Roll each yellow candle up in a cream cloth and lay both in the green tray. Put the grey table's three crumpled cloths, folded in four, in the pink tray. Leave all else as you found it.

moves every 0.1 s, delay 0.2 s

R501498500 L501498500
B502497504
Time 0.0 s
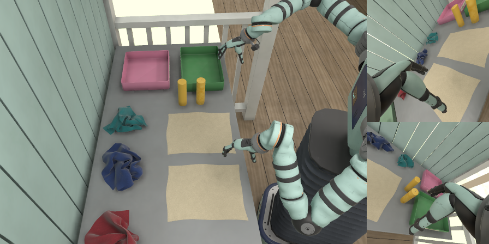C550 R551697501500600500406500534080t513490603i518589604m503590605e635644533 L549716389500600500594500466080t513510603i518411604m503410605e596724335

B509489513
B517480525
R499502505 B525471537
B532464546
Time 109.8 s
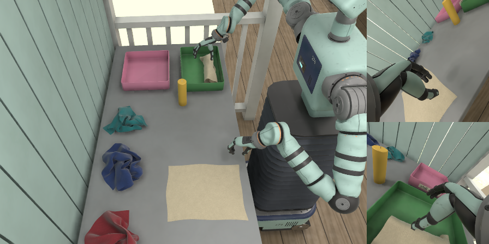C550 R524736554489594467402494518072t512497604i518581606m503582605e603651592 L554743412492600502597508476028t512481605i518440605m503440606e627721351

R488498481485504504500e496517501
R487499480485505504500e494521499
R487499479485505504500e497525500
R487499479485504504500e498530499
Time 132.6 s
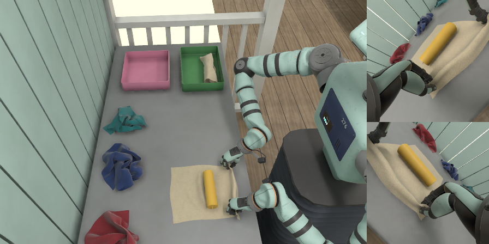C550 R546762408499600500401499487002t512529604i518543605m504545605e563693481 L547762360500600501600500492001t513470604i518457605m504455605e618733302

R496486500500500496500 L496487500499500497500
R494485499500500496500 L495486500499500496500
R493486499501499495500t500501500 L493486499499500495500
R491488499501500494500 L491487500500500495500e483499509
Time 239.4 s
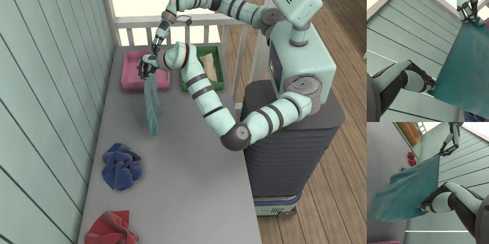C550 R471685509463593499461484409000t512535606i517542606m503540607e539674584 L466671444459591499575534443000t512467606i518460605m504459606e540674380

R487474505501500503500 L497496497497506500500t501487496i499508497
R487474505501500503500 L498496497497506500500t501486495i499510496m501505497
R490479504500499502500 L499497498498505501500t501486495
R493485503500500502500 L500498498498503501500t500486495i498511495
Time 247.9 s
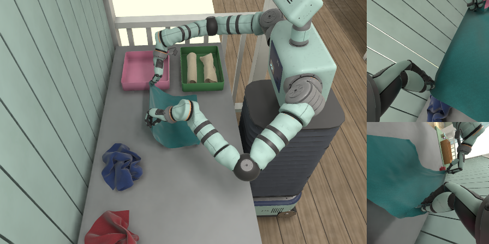C550 R462733504455589499511504401000t511535605i517542605m503541607e535702571 L464730437459591499587538468000t513464605i516458605m504464603e552711376

R497501500 L496502499t501489496i500510496m500499500
Lt500492498i501508497m500498501
Lt500493498
hold
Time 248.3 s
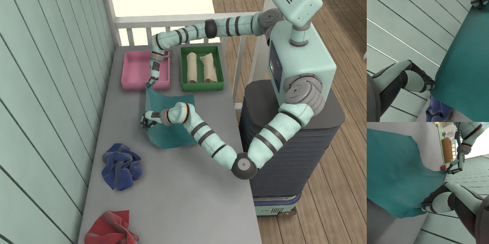C550 R460735504453588499511504401000t511535605i517542605m503541607e535703569 L462732437458591499587540471000t513464605i517458605m504464603e552712377

R501499500
Li498506498
L500498501
R501498499
L501498501
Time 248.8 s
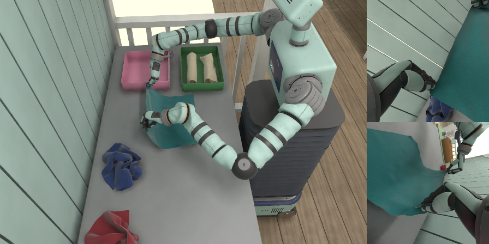C550 R460735504453588499510504401000t511535605i517542605m503541607e535703569 L462732437458591499587540471000t513465605i518459605m504463604e552713378

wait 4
L501498500
R502498500 L502498500
R506498501500499498500 L507498501500499498500
R512499502501497496500 L512499501501499497500
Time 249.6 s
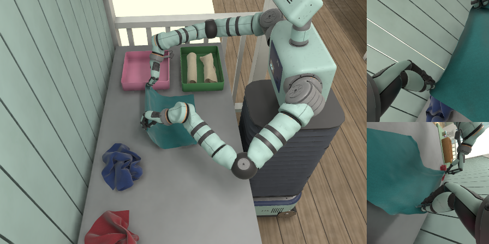C550 R460735504453588499510504401000t511535605i517542605m503541607e535703569 L461732437458591499587540471000t513465605i518459605m504464604e552713378

R518499502502495493500 L517500501501499495500
R521499503503494492500 L521501501500498493500
R521499503503494491500 L522501502500498493500i499507497
R521500503502494491500 L522502502501498493500t500491497i499508497
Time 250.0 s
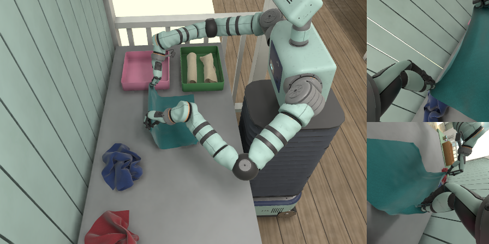C550 R466735505460592499516506401000t511535605i517542605m503541607e535701571 L467733437463593499590535473000t513465605i518459605m504463604e553713376

R520501503502493491500 L521503502501498493500t500490497
R520502503502493491500 L520503503501498493500t500489496i498509496m500500499
R520503503502494493500 L519504503501498494500t500490497i498508497m500500499
R519505504502494494500 L519506503500498495500t500492497i499508497m500500501
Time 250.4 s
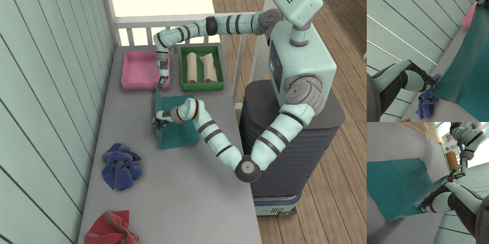C550 R475736506473596499527506404000t511535605i517542605m503541607e535700572 L477735438473596499594526476000t513464605i519459605m504463604e555713375

R519506505501494494500 L520507503500498495500t501494498i500508497m500499501
R519507504501494494500 L519509503500498495500
R518509504501495495500 L518509503500498496500
R517510504501495495500 L518510503500497496500
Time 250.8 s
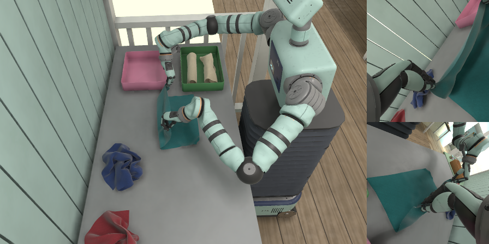C550 R483739508482598499536506407000t511535605i517542605m503541607e537701575 L485738440481598500596519480000t513465605i519459605m504463604e557715374

R517510504501494494500 L517510503501497495500
R516510503501494494500 L515510503501498495500
R514510503501494495500 L513510503500498496500
R513509503501495495500 L513509502500498496500
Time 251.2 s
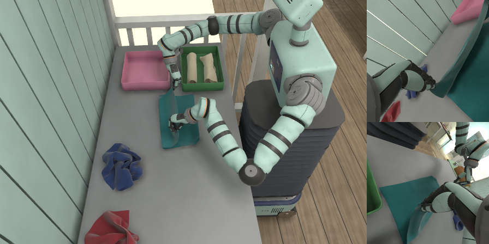C550 R491744510490599499544504410000t511535605i517542605m503541607e538703576 L493743441487599500598513484000t513465605i519459605m504462604e559718374

R512508503500495496500 L512509502500498497500
R512508503500495498500 L511509502500499498500
R511509502500495498500 L511509502500499498500
R511509502500495498500 L511508502500498498500
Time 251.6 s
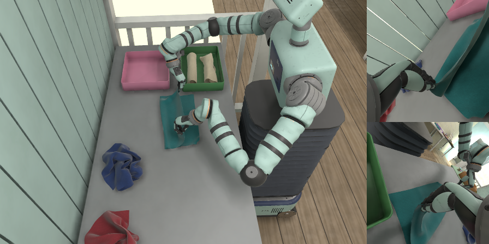C550 R496749511496600499552502414000t511535605i517542605m503541607e539705576 L498748442492600500599508486000t513465605i519459605m504462604e561721375

R511508502500496498500 L510508502500498498500
R510508502500496498500 L510509502500498498500
R509508502500495498500 L509509502
R509508502500495498500 L508509502500499499500
